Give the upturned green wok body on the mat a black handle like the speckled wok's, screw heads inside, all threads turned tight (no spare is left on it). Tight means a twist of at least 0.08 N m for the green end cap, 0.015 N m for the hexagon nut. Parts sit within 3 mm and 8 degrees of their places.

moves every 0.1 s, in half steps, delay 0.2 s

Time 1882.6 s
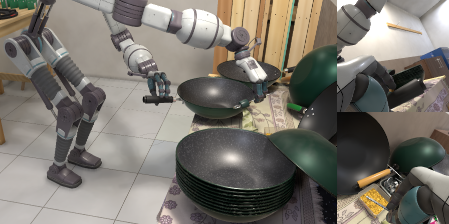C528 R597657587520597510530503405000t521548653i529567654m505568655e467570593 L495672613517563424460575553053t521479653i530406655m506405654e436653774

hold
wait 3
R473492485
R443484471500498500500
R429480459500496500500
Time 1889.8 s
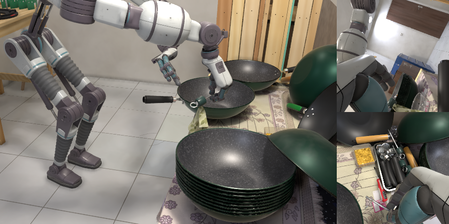C528 R551646573482586548556549433000t521548653i530567655m506568655e434558548 L512649607542562433544550574070t521487653i530397655m506397654e500606774

R520496508512494508500 L529506470513514473500
R518496509512492508500 L534508465511514473500
R518498511510492510500 L540516455511514473500
R518496509510494510500 L545526448513514473500
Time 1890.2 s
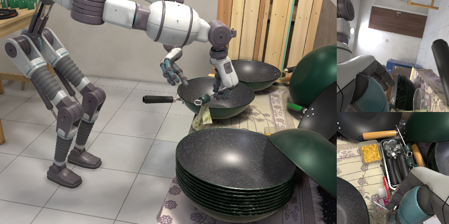C528 R554646575475581553556557440000t521548653i530567655m506568655e441560554 L518649601547558433559535572070t521487653i530397655m506397654e511593764

R511498506 L548530444513514473500
L550530443513514473500
L548530444513514473500
L544526446511512475500
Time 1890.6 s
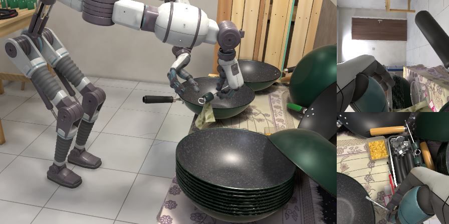C528 R557645577468576557554564445000t521548653i530567655m506568655e446562559 L530655588552553432574513566070t521487653i530397655m506397654e517584746

L528518468507506484500
L510506490
L500500502502500500500
hold
